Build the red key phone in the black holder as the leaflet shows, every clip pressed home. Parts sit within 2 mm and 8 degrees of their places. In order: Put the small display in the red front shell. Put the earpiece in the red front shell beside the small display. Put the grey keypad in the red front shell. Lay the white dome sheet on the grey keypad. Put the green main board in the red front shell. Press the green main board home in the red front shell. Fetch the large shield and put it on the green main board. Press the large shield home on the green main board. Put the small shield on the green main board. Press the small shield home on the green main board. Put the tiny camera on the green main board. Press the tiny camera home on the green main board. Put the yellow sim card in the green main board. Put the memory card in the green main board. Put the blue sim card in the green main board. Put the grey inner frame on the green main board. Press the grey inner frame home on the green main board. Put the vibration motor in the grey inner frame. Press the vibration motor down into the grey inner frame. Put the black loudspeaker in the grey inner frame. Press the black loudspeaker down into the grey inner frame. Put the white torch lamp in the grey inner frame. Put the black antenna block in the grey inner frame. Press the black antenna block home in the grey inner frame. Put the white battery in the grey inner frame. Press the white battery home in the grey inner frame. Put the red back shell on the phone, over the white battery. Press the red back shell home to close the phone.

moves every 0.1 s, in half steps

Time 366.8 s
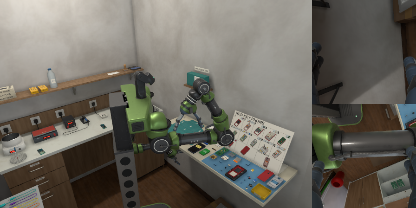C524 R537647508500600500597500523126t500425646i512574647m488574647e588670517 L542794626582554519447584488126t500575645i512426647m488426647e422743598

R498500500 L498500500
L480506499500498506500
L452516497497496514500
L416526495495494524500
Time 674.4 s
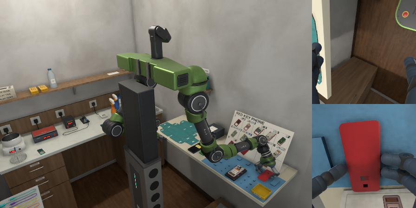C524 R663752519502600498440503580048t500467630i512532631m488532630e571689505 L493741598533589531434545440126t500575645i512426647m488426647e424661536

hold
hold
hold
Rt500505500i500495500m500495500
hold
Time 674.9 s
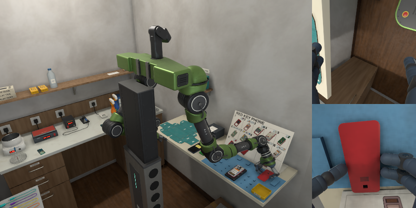C524 R663752519502600498440503580044t500469630i512530631m488530630e571689505 L493741598533589531434545440126t500575645i512426647m488426647e424661536

Rt500505500i500495500m500495500
Rt500501500i500499500m500499500
Rt500502498i500498499m500499499
Rt500503498m500498499
Rt500504499i500497499m500497499
hold
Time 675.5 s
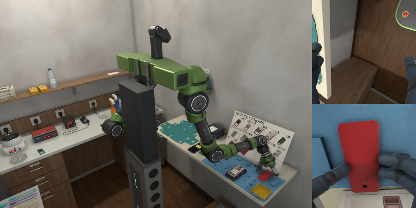C524 R663752519502600498440503580038t500472629i512528630m488528630e571689505 L493741598533589531434545440126t500575645i512426647m488426647e424661536

hold
R498498500
R498494500t500503499i500497500
R498490500
R496484500
R486480501
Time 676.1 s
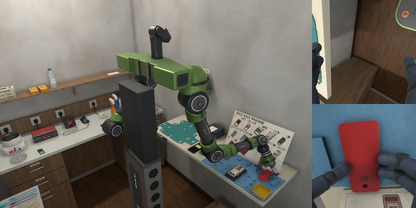C524 R663751519502600498440503580038t500472629i512527631m488527630e571689505 L493741598533589531434545440126t500575645i512426647m488426647e424661536

R470478506
R443478511
R419478517
R395482522
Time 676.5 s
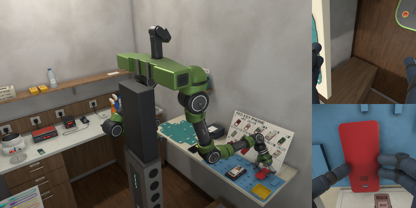C524 R657748520502600498440503580038t500472629i512527631m488527630e565691504 L493741598533589531434545440126t500575645i512426647m488426647e424661536

R380484525
R370486527
R368490526
R376494525
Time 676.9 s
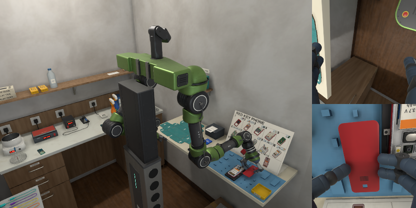C524 R638746524503600498440504580038t500472629i512527631m488527630e551694499 L493741598533589531434545440126t500575645i512426647m488426647e424661536

R387498521
R409500517
R429502514
R451504509
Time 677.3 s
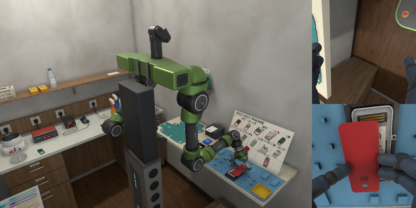C524 R623746527503600498440504580038t500472629i512527631m488527630e540695494 L493741598533589531434545440126t500575645i512426647m488426647e424661536

R465506508500498500500
hold
hold
hold
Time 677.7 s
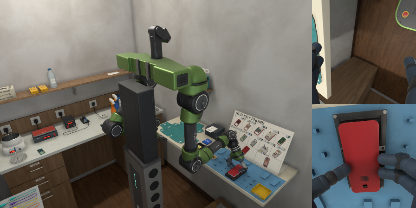C524 R619746528503600498440504580038t500472629i512527631m488527630e538695492 L493741598533589531434545440126t500575645i512426647m488426647e424661536

hold
R500500500500502504500
R500500500500502506500
hold
Rm500498500
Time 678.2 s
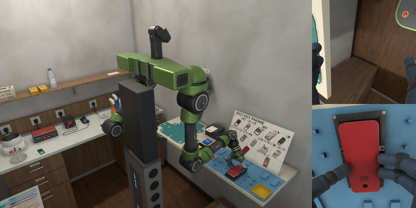C524 R619746528501600497440502580038t500472629i512527631m488527630e539695492 L493741598533589531434545440126t500575645i512426647m488426647e424661536

Rt500501500i500499500m500499500
Rt500499500i500501500m500501500
Rt500498500i500502500m500503500
Rt500497500i500503500
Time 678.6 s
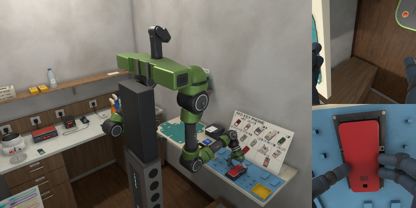C524 R619746528500600497440502580039t500472629i512528631m488528630e539695493 L493741598533589531434545440126t500575645i512426647m488426647e424661536

Rt500497500i500503500
R500500500
Rm500501500
Rt500499500
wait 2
R500496500
R500492500t500504500i500495499m500496500
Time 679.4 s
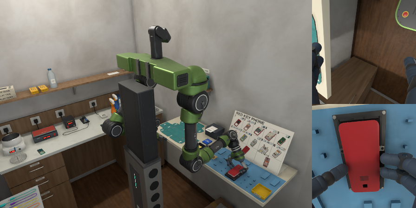C524 R619747528500600497440502580045t500468629i512531631m488530630e539695493 L493741598533589531434545440126t500575645i512426647m488426647e424661536

R500488498t500511500i500488499m500488500
R500486498t500511501i500488500
R500490496502500500500t500501500i500499500m500499500
R500496494t500503499i500497499m500498499
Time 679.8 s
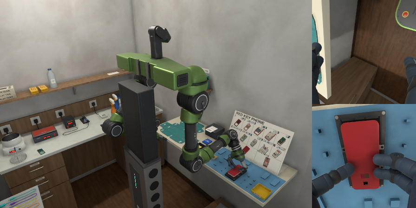C524 R619745528500600498440502580026t500478630i512521631m488521630e539695493 L493741598533589531434545440126t500575645i512426647m488426647e424661536

R502502494504502498500t500501500i500499500m500499500
R502504496t500505499i500496499m500496499
R500506498t500504499
R500506498t500502500i500498500m500498500
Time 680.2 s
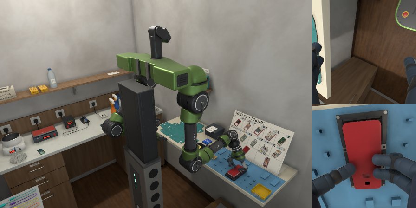C524 R619745527501600499441501581022t500480629i512519630m488520630e538695492 L493741598533589531434545440126t500575645i512426647m488426647e424661536

R498508498
R500510498t500500501i500499501m500499501
R500512500t500501500i500499500m500499500
R500516500t500499500i500501500m500501500
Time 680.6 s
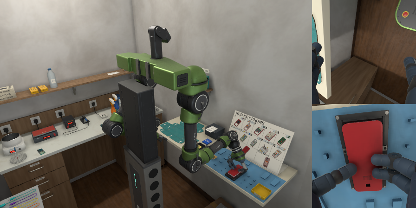C524 R619746527501600499441501581020t500481629i512518630m488518630e538695492 L493741598533589531434545440126t500575645i512426647m488426647e424661536

R500520500t500499501i500500501m500499500
R498524500i500500501
R498526500t500500501
R500528500t500502500i500498500m500498500
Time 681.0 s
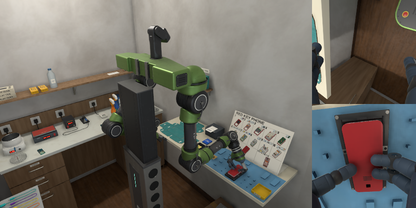C524 R619747527502600499441501581020t500481628i512518629m488518629e538695492 L492741598534589531434545440126t500575645i512426647m488426647e424661536

R500528500
hold
Ri500499501
hold
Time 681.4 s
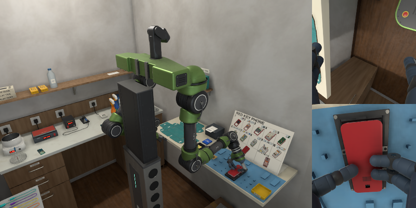C524 R619747527502600500441501581016t500484626i512516628m488516628e538695492 L492742598534589531434546440126t500575645i512426647m488426647e424661536

hold
R500514498t500499503i500501502m500501502
R500504498t500497503i500502502m500502502
R500496498t500494504i500505503m500504503
R498488498t500492503i500507502m500507502
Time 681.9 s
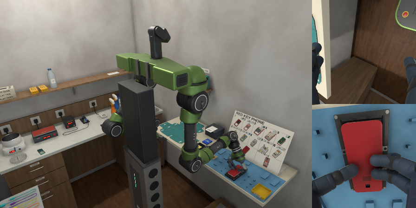C524 R619747527501600499441501581018t500483627i512518629m488518629e538695492 L493742598534589531434545440126t500575645i512426647m488426647e424661536

R498478498t500481503i500517502m500517502
R498472498t500470513i500525512m500526512
R496462498t500470516i500522515m500522515
R494454498t500475513i500527513m500527513
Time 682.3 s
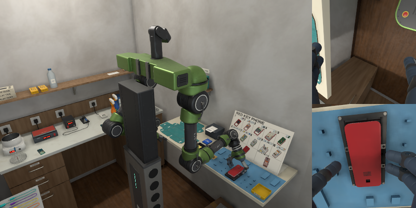C524 R619743527501600499441501581075t500451642i512543642m488543642e538695492 L493741598533589531434545440126t500575645i512426647m488426647e424661536

R490442495t500478507i500521507m500521507
R484432491t500477502i500527502m500527502
R477426485
R467426478i500512500
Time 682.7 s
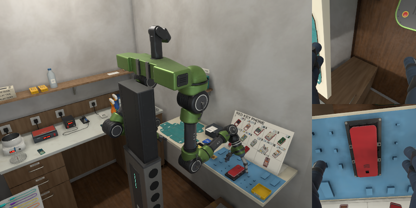C524 R617734526501600499441501581125t500428646i512570647m488570647e537695491 L493741598533589531434545440126t500575645i512426647m488426647e424661536

R456430469
R448438465
R444452463
R448464465500500502500
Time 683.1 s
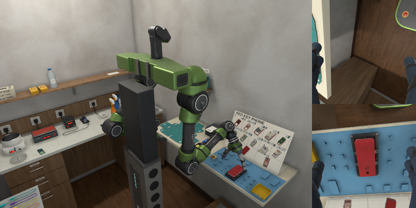C524 R609724520501600499441501581126t500425645i512574647m488574646e532694488 L493741598533589531434545440126t500575645i512426647m488426647e424661536

R454476469
R461486474
R471492480
R477496485
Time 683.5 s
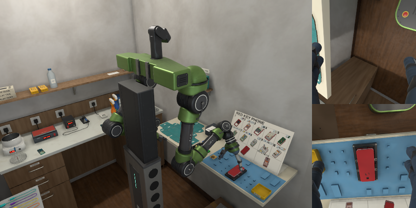C524 R603721516500600500441501581126t500425645i512574647m488574646e527693484 L493741598533589531434545440126t500575645i512426647m488426647e424661536

R483498489
R486498491
R490498493
hold
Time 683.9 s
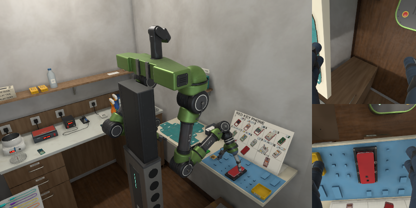C524 R601721515500600500441501581126t500425645i512574647m488574646e525693482 L493741598534589531434545440126t500575645i512426647m488426647e424661536

R498500498
hold
R500500500502500500500
hold
hold
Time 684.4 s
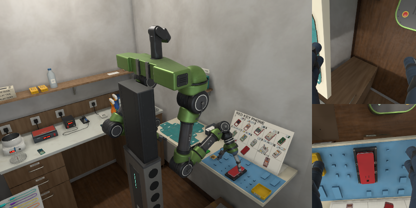C524 R601721515500600500441500581126t500425645i512574647m488574646e524693482 L493741598533589531434545440126t500575645i512426647m488426647e424661536

hold
hold
hold
hold
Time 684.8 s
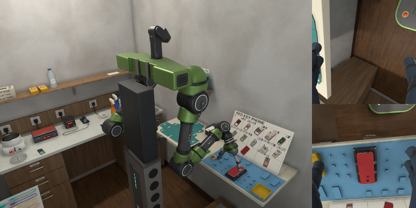C524 R601721515500600500441500581126t500425645i512574647m488574646e524693482 L493741598534589531434545440126t500575645i512426647m488426647e424661536

hold
hold
hold
hold
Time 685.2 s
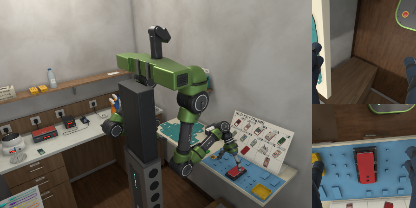C524 R601721515500600500441500581126t500425645i512574647m488574646e524693482 L493741598533589531434545440126t500575645i512426647m488426647e424661536

done
